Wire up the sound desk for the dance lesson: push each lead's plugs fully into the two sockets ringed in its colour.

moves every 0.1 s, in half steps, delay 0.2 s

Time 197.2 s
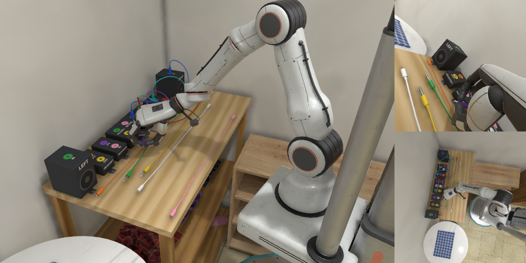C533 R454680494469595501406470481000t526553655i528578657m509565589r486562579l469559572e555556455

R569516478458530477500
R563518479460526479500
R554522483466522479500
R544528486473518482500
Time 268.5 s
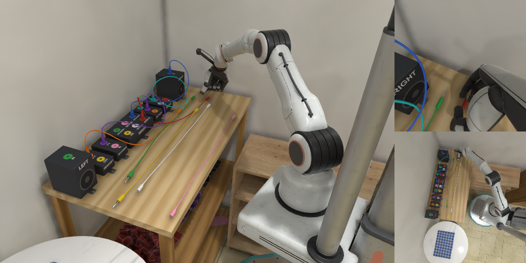C533 R511687618457590493536524590010t525544654i525589657m509562605r486557593l470555585e562587498

R499494488496554482500
R499498488500556482500
R497498488506558482500
R497502488510556483500
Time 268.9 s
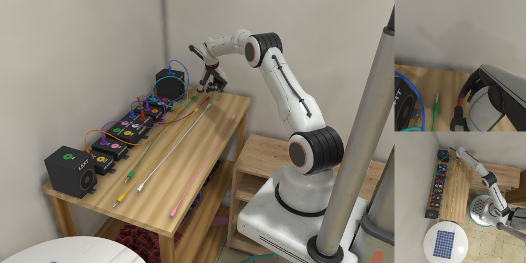C533 R512686616465594503570524567010t525544654i525589657m509562605r486557593l470555585e555589498

R497504488516554482500
R499506488519548483500
R497508488520542487500
R500506490518534490500
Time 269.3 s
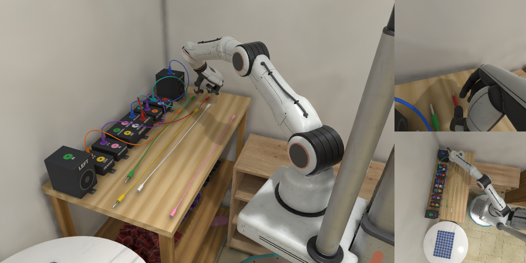C533 R513687616482596523594509534010t525544654i525589657m509562605r486557593l470555585e546596498

R500508492517528492500
R501510496515522492500
R503514497511516495500
R504510499507510496500
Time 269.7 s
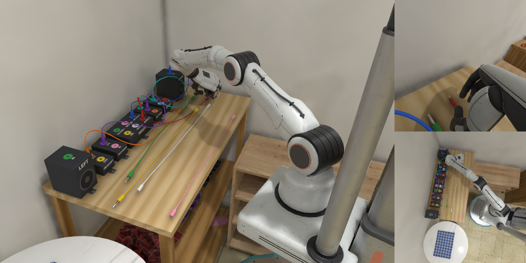C533 R514688615496592539599500511010t525544654i525589657m509562605r486557593l470555585e539604498

hold
R500498498500500500500
hold
R502498500t500499500i499501500
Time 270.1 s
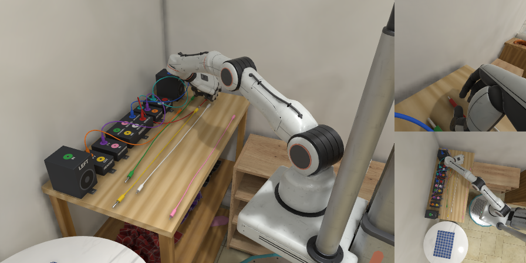C533 R514690615500590543600498505010t525544654i525589657m509562605r486557593l470555585e537610498

R506502507500498500500
R510506516500494500500
R511508520500494500500t500499500
R510510518500494500500
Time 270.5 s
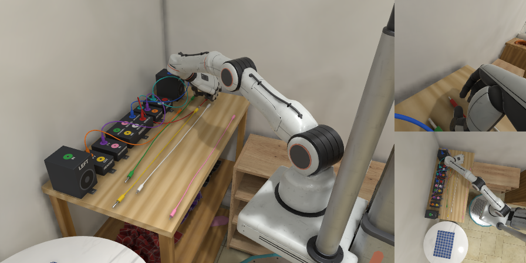C533 R515690617500590543600498506011t525543654i525590657m509562605r486557593l470555585e537610499

R505514511
R503516503
R501518498
R501516498
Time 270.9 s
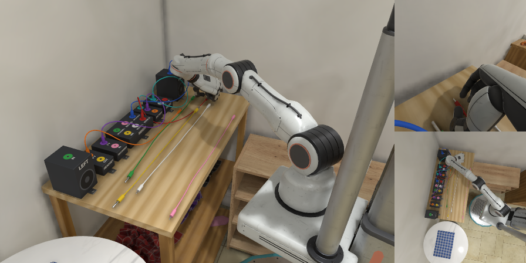C533 R516693620498591542600498509012t525543654i525590657m509562605r486557593l470555585e538613500

R500514498
R500512498
hold
hold
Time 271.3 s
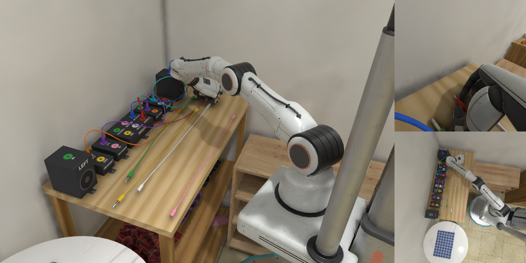C533 R516697620498590543600498509012t525543654i525590657m509562605r486557593l470555585e538615501

hold
R501500498t500505501i501495500
hold
R503498497i501495500
Rt499503500i500495500
Ri500495500
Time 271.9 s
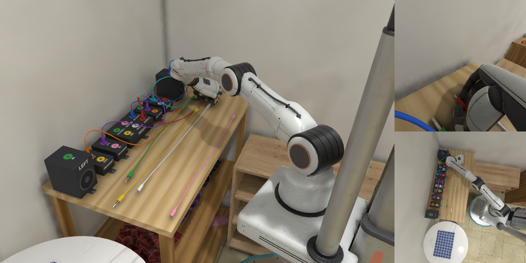C533 R516697620498590543600498509007t525546655i525587657m509562605r486557593l470555585e538616501

Rt499502500i500494500
Rt500499500i501494499
Rt500502499i501496498
Rt501510495i502491494m500500497r500500497l500500497
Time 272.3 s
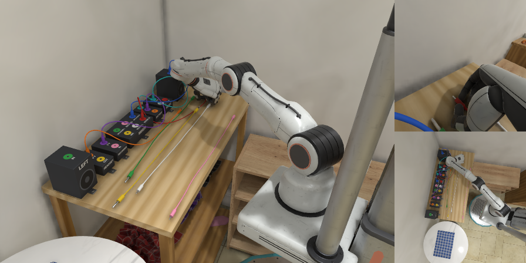C533 R516697620498590543600498509002t525549655i526582657m509562605r486557593l470555585e538615501

Rt502518492i503485491m500500495r500500496l501500496
R500498498t502517492i503486492r500500496
Rt502513495i502488495m500500495r500500496l501501496
Rt501508497i500492496m500500496r499500496
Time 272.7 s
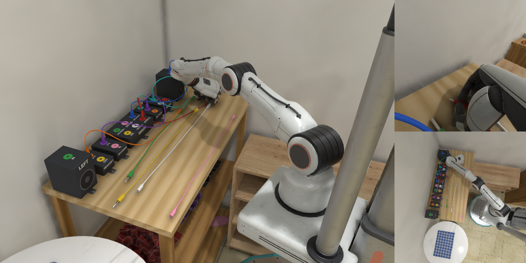C533 R516697620498590543600498509000t525552653i527578655m509562602r486557591l470556582e538615501

Rt501507497i499493496m500500496r499500496l501501497
R501496498t502510495i500490494m500500496r500501496l500501497
R500474498500496500500t502512494i501488493m500500496r500501496l500501497
R496450499498490499500m500500496r500501496l500501497
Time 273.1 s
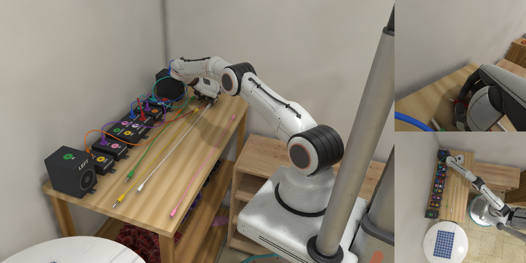C533 R516697620498590543600498509000t524552654i527578656m509562597r486557586l470557578e538616501

R490438500494476493500t502508496i502492496m500500496r500501496l500501497
R482448500491462486500i501493496m500501497l500501497
R477456497490452482500i502492496m500502498r499502498l500501498
R474462494490448482500t502510495i502490495m500502498r499502499l500501499
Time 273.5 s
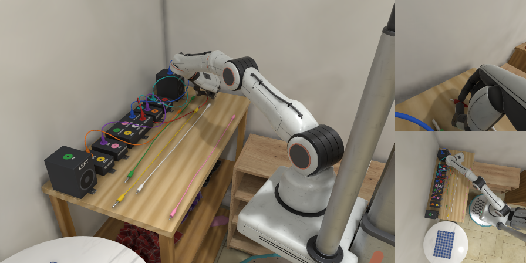C533 R515689620496591540598496519000t524552654i526578656m509562591r486558581l470558574e539608499

R473464492489444480500t502512494i502488494r499502499
R471466488491442479500t502514493i502486492r500502499
R472466486494442481500t503517492i503485491
R472466486494442481500t503518490i503483489
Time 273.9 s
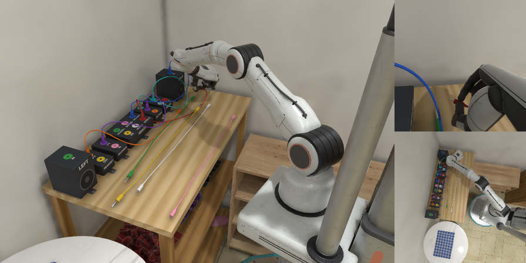C533 R509682619496595531582485555000t525552654i526578656m509564589r486560579l469559572e541596494

R474466487495442481500
R474466487500442482500t503520490i502480489
R476464487502442483500i499480488
R476462485502440483500
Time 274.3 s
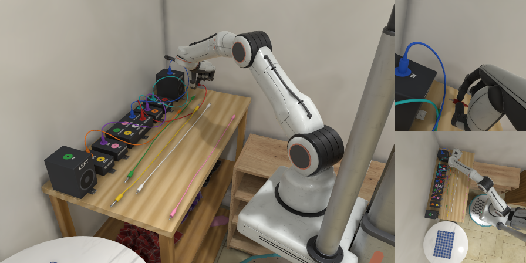C533 R503675617500597525548478585000t525553654i531578657m509564588r486561579l469560572e545584489

R479464482504442483500
R481468480506442482500
R480470478508440482500
R480472478510442483500
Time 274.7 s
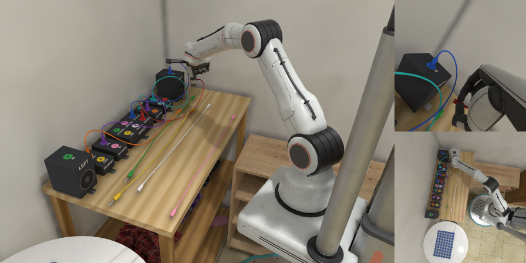C533 R498668614503596527503473596000t524553655i527577657m509564588r486561579l469560572e550575483

R481476480513442485500
R481482482513440485500t505521489i503482489
R480484484515440484500
R479486489519442485500
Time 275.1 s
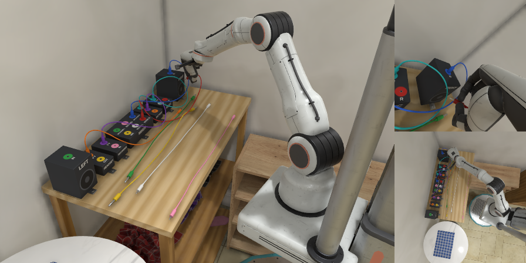C533 R494662610503593537458468585000t524553655i527577657m509564588r486561579l469560572e556568479

R476490487522442487500
R474496486522442489500
R467500481524440490500
R462506476524442490500
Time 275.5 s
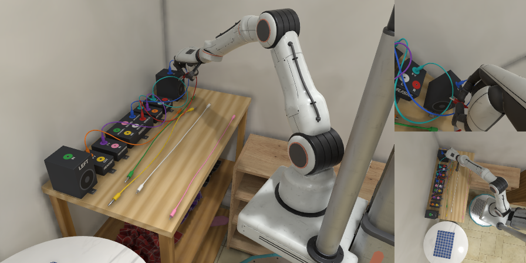C533 R488659608496587550422466553000t524553655i527577657m509564588r486561579l469560572e560567479

R455512467524442490500
R450516462525442492500
R451520464527442494500
R454520470530442495500
